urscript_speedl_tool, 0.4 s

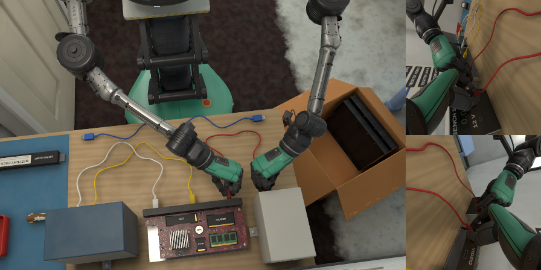R 75 946 218, 11 81 -58, 99 -5 12, 0, tips 18 35 124, 16 56 126, 7 45 63, -10 43 56, -22 42 51. L 170 946 231, 5 81 -59, 99 5 15, 0, tips 14 -35 125, 17 -56 125, 7 -45 63, -10 -43 56, -22 -42 51. Base. Camera 1004, 0 93 38, 100 0 0

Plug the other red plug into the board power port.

speedl(in_tool([-0.004, -0.002, 0.004, 0.00, 0.00, 0.00]), a=5) # right
rq_move(255) # right
set_thumb([0.000, 0.000, 0.000]) # right
set_index([0.000, 0.000, 0.000]) # right
set_middle([0.000, 0.000, 0.000]) # right
set_ring([0.000, 0.000, 0.000]) # right
set_little([0.000, 0.000, 0.000]) # right
speedl(in_tool([0.000, 0.000, 0.000, 0.00, 0.00, 0.00]), a=5) # left
rq_move(255) # left
set_thumb([0.000, 0.000, 0.000]) # left
set_index([0.000, 0.000, 0.000]) # left
set_middle([0.000, 0.000, 0.000]) # left
set_ring([0.000, 0.000, 0.000]) # left
set_little([0.000, 0.000, 0.000]) # left
set_base([0.000, 0.000, 0.000])
